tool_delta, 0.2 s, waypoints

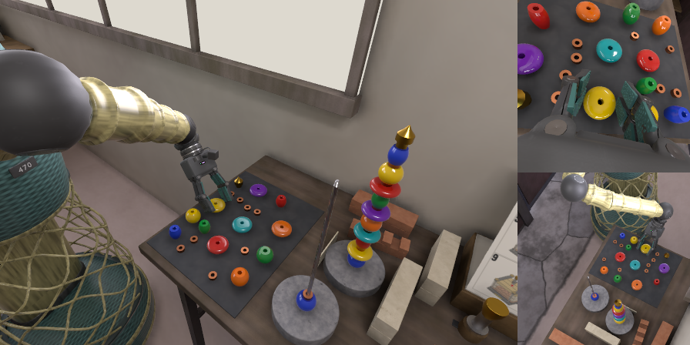R -104 574 597, 46 75 -47, -71 -1 -70, 55. Camera 605, 2 61 79, 100 -3 0

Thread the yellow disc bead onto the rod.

R545500451500500500494
